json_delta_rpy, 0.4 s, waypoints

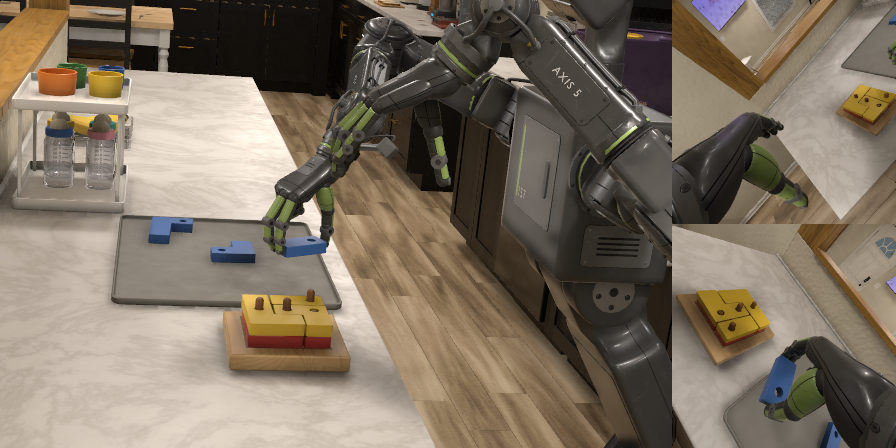R 432 -109 1033, 1 0 -100, 90 44 1, 73, tips 15 3 125, 23 91 125, 6 91 125, -10 43 56, -22 42 51. L 403 347 1265, 0 0 -100, -96 29 0, 96, tips 15 12 123, 21 -106 124, 4 -106 125, -13 -107 122, -28 -104 102. Base. Camera 687 1575 1555, -17 -95 -28, -98 15 9

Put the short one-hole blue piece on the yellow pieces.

{"right": {"position": {"x": 0.5, "y": 75.1, "z": 2.1}, "rotation": {"roll": 0.1, "pitch": 0.0, "yaw": 30.9}, "grip": 0.60, "thumb": {"thumb_x": 0.9, "thumb_y": 21.7, "thumb_z": -0.9}, "index": {"index_x": -0.8, "index_y": -11.6, "index_z": 0.1}, "middle": {"middle_x": -0.1, "middle_y": -10.5, "middle_z": -0.9}, "ring": {"ring_x": -0.1, "ring_y": 0.2, "ring_z": -0.1}, "little": {"little_x": 0.5, "little_y": -0.4, "little_z": 0.3}}, "left": {"position": {"x": -0.1, "y": 0.3, "z": -0.2}}, "base": {"forward": 0.1, "left": 0.1, "turn_left": 0.0}}
